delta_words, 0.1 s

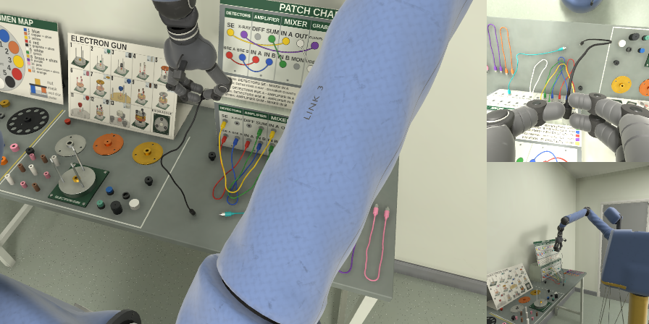R -97 595 725, 11 98 14, -96 7 27, 4, tips 0 -15 159, 15 10 161, -15 13 161. Base. Camera 1843, 0 75 66, 100 0 0

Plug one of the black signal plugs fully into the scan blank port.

R right 39 down 36 away 6 tipaway 0 close 4t500505497i500496498m500495498 B500500500
